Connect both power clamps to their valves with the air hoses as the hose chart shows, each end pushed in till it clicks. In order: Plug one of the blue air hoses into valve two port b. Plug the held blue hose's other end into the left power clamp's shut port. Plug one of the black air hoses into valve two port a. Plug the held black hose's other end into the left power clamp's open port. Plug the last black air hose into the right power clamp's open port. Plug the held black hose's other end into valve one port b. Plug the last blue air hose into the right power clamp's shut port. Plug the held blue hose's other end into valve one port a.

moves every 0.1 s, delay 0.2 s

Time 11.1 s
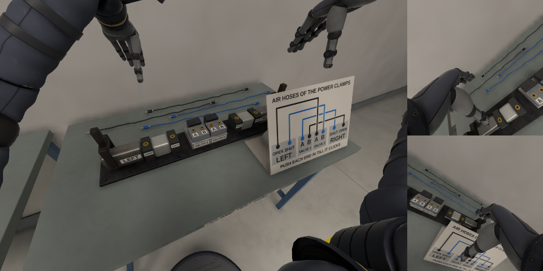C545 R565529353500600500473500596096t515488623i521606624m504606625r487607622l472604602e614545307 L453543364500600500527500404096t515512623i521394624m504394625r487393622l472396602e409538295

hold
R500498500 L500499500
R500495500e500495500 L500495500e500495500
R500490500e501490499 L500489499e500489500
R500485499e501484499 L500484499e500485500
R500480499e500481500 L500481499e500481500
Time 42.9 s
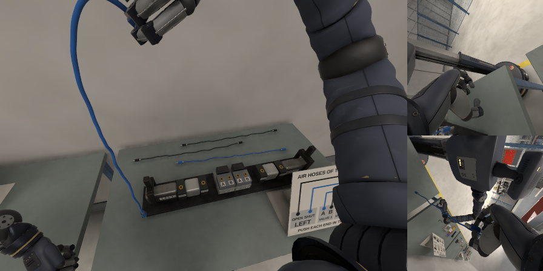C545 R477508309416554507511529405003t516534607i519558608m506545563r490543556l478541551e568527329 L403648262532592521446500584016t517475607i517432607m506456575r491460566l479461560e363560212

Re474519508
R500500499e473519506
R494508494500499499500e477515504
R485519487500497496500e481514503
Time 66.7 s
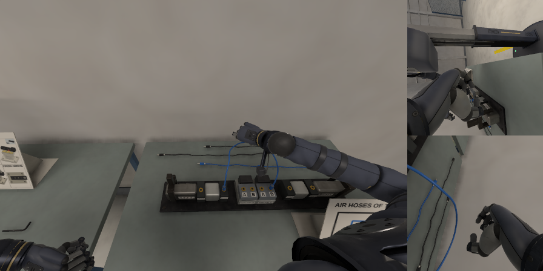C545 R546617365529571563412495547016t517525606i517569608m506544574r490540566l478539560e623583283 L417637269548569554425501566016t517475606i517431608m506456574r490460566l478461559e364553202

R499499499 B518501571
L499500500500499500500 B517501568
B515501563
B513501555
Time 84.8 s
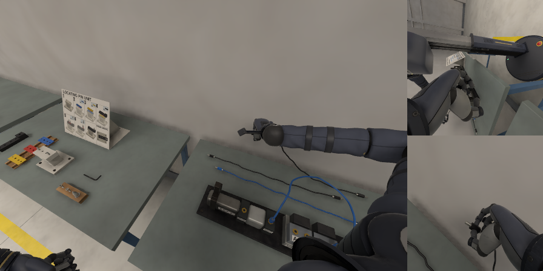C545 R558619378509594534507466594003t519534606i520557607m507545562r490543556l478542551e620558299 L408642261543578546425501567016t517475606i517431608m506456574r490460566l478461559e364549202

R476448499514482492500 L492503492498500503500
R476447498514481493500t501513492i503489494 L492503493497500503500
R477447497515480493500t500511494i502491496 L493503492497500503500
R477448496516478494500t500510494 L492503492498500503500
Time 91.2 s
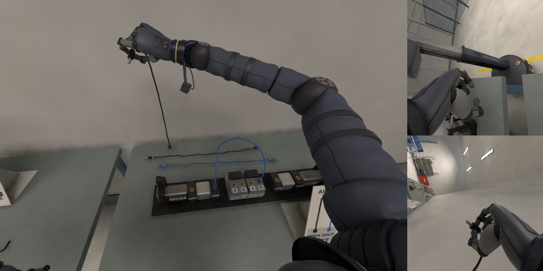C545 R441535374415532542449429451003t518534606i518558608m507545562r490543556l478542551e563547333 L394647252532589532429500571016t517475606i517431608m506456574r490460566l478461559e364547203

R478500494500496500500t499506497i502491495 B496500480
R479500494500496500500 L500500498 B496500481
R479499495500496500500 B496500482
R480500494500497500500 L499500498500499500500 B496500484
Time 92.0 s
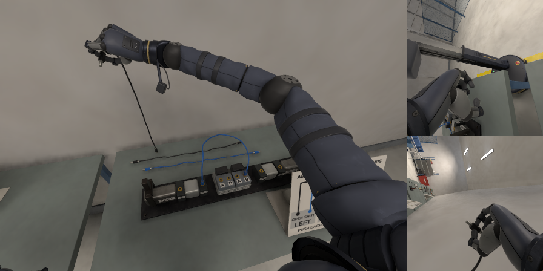C545 R421536369410532531456429445003t518534606i519558608m507545562r490543556l478542551e544547334 L394647251531589533429500570016t517475606i517431608m506456574r490460566l478461559e364545202

R486500494500497500500 L500500498500499500500 B497500489
R487500494500498500500 L500500497 B497500490
R489499495500498500500 B498500491
R490499496500498500500 L500499498 B499500492
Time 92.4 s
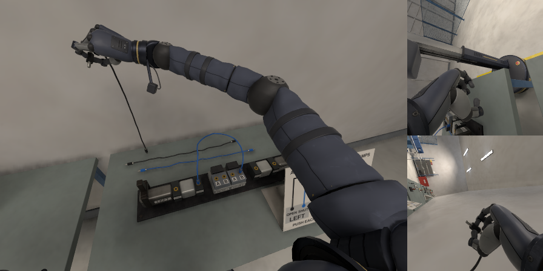C545 R414536366409532527458429443003t518534606i519558608m507545562r490543556l478542551e537547333 L394647250531589533428500569016t517475606i517431608m506456574r490460566l478461559e364544202

R491500496500498500500 L499499498500499500500 B499500494
R492501497 L499500498 B499500495
R493500497500499500500 L499500497 B499500496
R495500496
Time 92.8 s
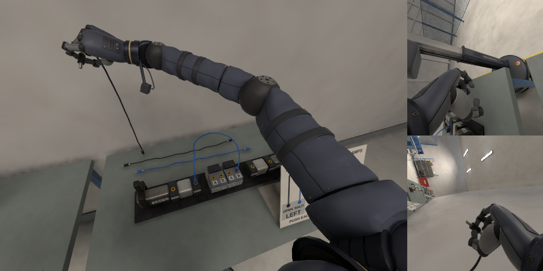C545 R410535364409532525460429442003t518534606i519558608m507545562r490543556l478542551e532546331 L394647249531589533427500569016t517475606i517431608m506456574r490460566l478461559e364543202

R496499497501499500500 L500500497500499500500
R497500497 L500500497
R498500498
R499500500 L500500500
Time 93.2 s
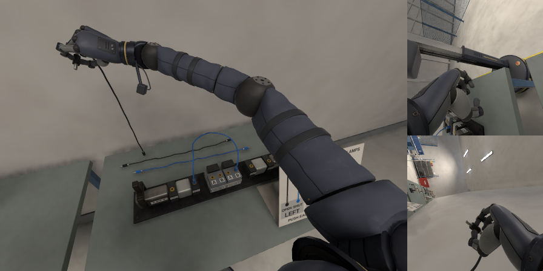C545 R408535363408532524460429441003t518534606i519558608m507545562r490543556l478542551e530546331 L393647248531589533427500568016t517475606i517431608m506456574r490460566l478461559e365542202

hold
hold
hold
hold
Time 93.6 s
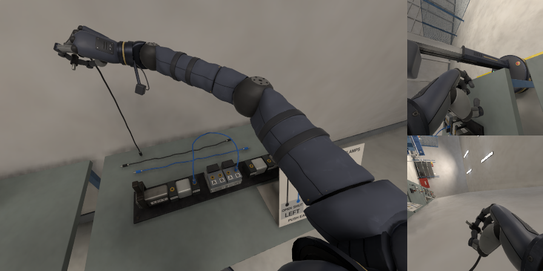C545 R408535363408532524460429441003t518534606i519558608m507545562r490543556l478542551e529546331 L393647247531589533427500568016t517475606i517431608m506456574r490460566l478461559e365542202

hold
hold
hold
hold
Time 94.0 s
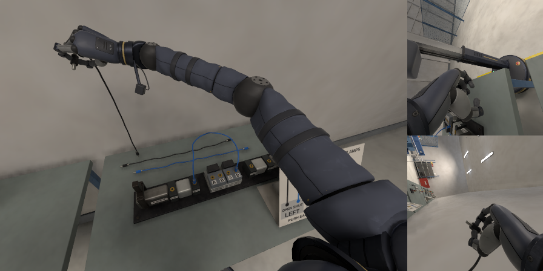C545 R408535363408532524460429441003t518534606i519558608m507545562r490543556l478542551e529546331 L393647248531589533427500568016t517475606i517431608m506456574r490460566l478461559e365542202

hold
hold
hold
hold
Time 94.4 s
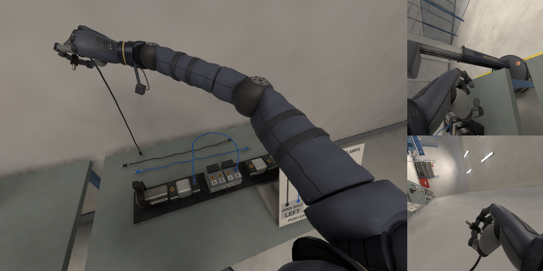C545 R408535363408532524460429441003t518534606i519558608m507545562r490543556l478542551e529546331 L393647248531589533427500568016t517475606i517431608m506456574r490460566l478461559e365542202

hold
hold
hold
hold
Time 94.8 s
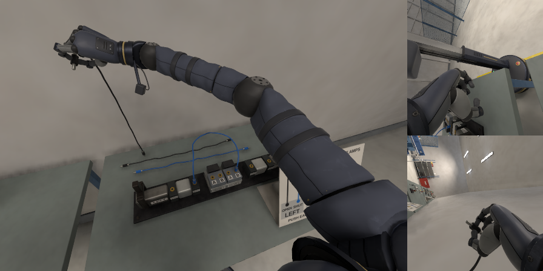C545 R408535363408532524460429441003t518534606i519558608m507545562r490543556l478542551e529546331 L393647248531589533427500568016t517475606i517431608m506456574r490460566l478461559e365542202

hold
hold
hold
hold
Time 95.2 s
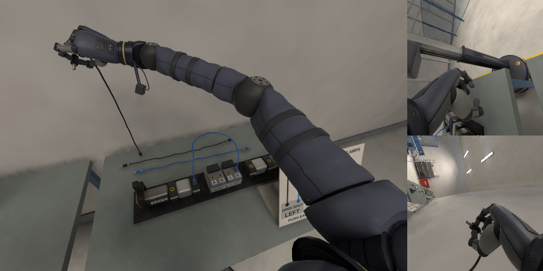C545 R408535363408532524460429441003t518534606i519558608m507545562r490543556l478542551e529546331 L393647248531589533427500568016t517475606i517431608m506456574r490460566l478461559e365542202

hold
hold
hold
hold
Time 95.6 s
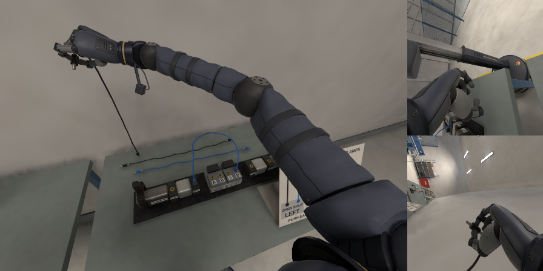C545 R408535363408532524460429441003t518534606i519558608m507545562r490543556l478542551e529546331 L393647248531589533427500568016t517475606i517431608m506456574r490460566l478461559e365542202

hold
hold
hold
Rt499508496i501490495
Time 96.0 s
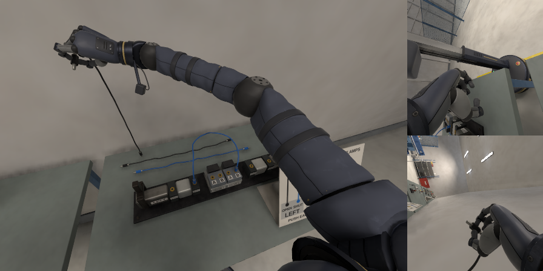C545 R408535363408532524460429441003t518534606i519558608m507545562r490543556l478542551e529546331 L393647248531589533427500568016t517475606i517431608m506456574r490460566l478461559e365542202

R500499498501499499500
R499496495502497498500i502490495
R498493492502496496500
R498491489503495494500i502489494
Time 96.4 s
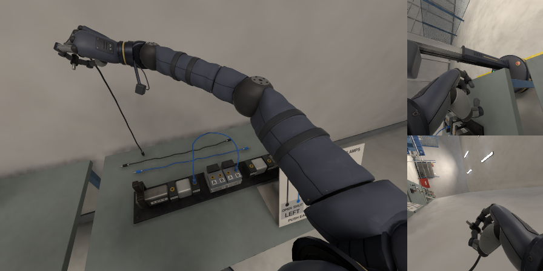C545 R408535362408533522461431440003t517534606i518558608m507545562r490543556l478542551e529545330 L393647247531589533427500568016t517475606i517431608m506456574r490460566l478461559e365542202

R499490487504495493500t500509495
R500490486505494492500
R502491485507493491500t501511494i503487492 L501500500
R503491484508493491500
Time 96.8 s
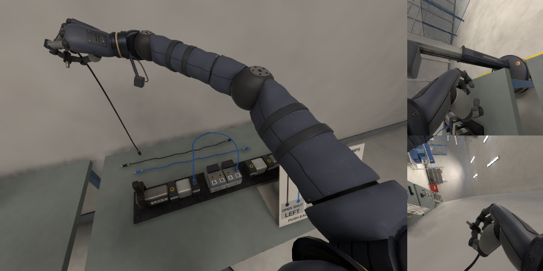C545 R407532358410540518459437434003t517534606i518558608m507545562r490543556l478542551e526537329 L393647248531589533427500568016t517475606i517431608m506456574r490460566l478461559e365542202

R504491482508494490500
R506491480509494490500t500511495i503487493
R507491479510493490500
R508491479510493490500
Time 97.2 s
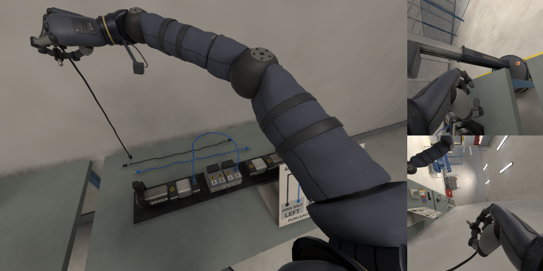C545 R408529350415550515458452423003t518534606i518558608m507545562r490543556l478542551e525527325 L393647248531589533427500568016t517475606i517431608m506456574r490460566l478461559e365542202

R508492478511494491500t500513493i503486491
R508493478511494491500 L501500500
R509493478510493492500i503485491
R510494477510492493500t501515492i503484489
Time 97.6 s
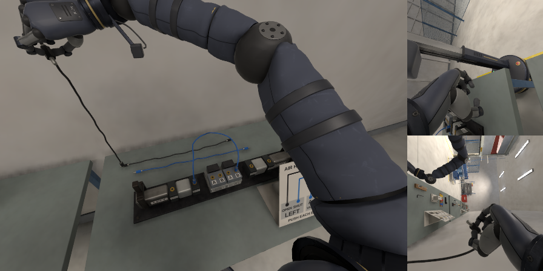C545 R412525340422561516461473412003t517534606i519558608m507545562r490543556l478542551e526517322 L393647248531589533427500568016t517475606i517431608m506456574r490460566l478461559e365542202

R510495476510492494500
R510496476509492496500
R510498476508491497500
R511499476507491498500
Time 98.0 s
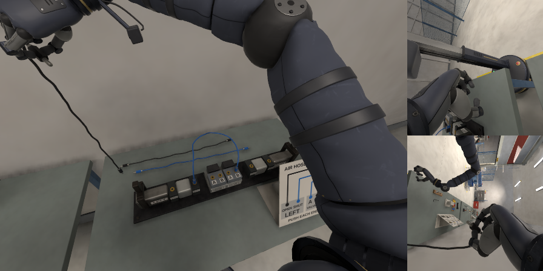C545 R416523331426565516469488406002t517534606i519558608m507545562r490543556l478542551e528510319 L394647248531589533427500568016t517475606i517431608m506456574r490460566l478461559e365542202

R511500475507490498500
R511500475507490499500e508490496 L501500500
R511500475506489499500e508492496
R512501474505489499500e507495498
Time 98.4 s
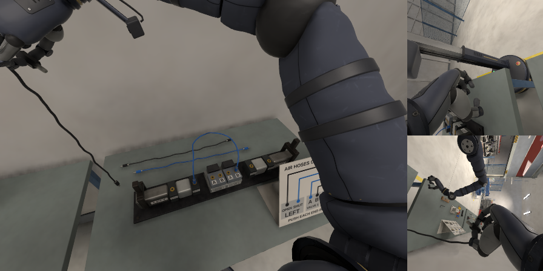C545 R421523320426566513483500401002t517534606i519558608m507545562r490543556l478542551e532506317 L394647248531589533427500568016t517475606i517431608m506456574r490460566l478461559e365542202

R512502474504488500500e506497500
R512501475504488500500
R512502475504488499500
R512503475504488499500 L501500500500500499500
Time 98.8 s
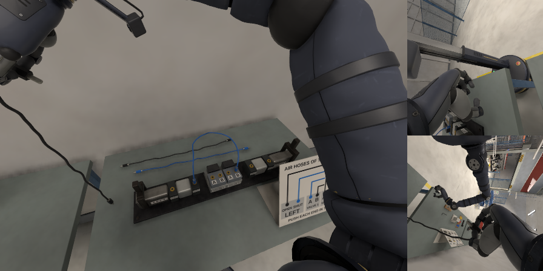C545 R426524307424565504502509400002t517534606i519558608m507545562r490543556l478542551e535504317 L394647248531589533427500568016t517475606i517431608m506456574r490460566l478461559e365542202

R511504475503488499500
R511506476502488499500
R512509477501488498500
R512511478500488498500
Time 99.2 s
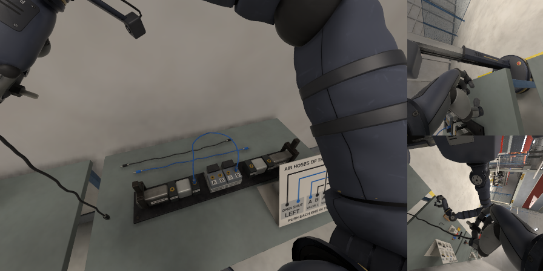C545 R431525297425566495518513402002t517534606i519558608m507545562r490543556l478542551e536503317 L394647248531589533427500568016t517475606i517431608m506456574r490460566l478461559e364543202

R512513479499489498500
R512516480499489497500
R512518482499490497500
R513519484498491497500
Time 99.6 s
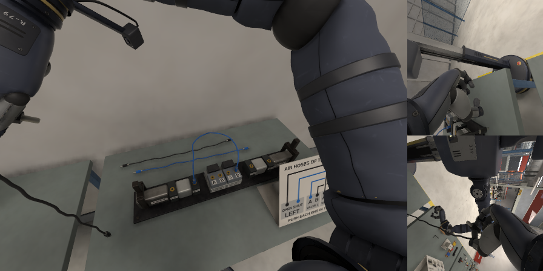C545 R436531287429568483534513407002t517534606i519558608m507545562r490543556l478542551e536506318 L394647248531589533427500568016t517475606i517431608m506456574r490460566l478461559e364543202

R516520489498491497500
R520522494498492498500e508509508 L501500500
R523523500498494498500
R527524507498496498500
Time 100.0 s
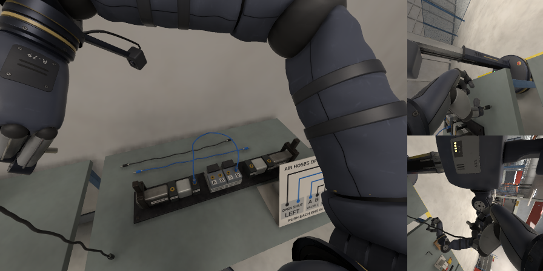C545 R444541280436571471549509413002t517534606i519558608m507545562r490543556l478542551e538510321 L394647248531589533427500568016t517475606i517431608m506456574r490460566l478461559e365543202

R531526513498498499500
R534528519
R537529524499502500500
R540530527499504502500
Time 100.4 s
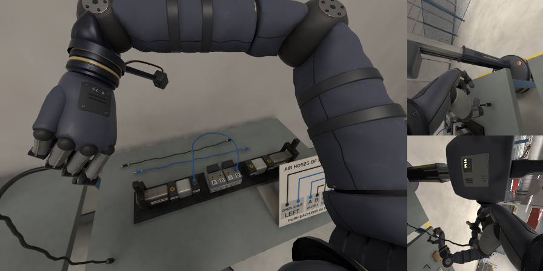C545 R457553285438571467552506415002t517534606i519558608m507545562r490543556l478542551e549517327 L394648248532589533427500568016t517475606i517431608m506456574r490460566l478461559e365543202

R542532529500506503500e552519502 L501500500
R543534529502508504500
R543536529503511505500
R543538529503514506500 L501500500
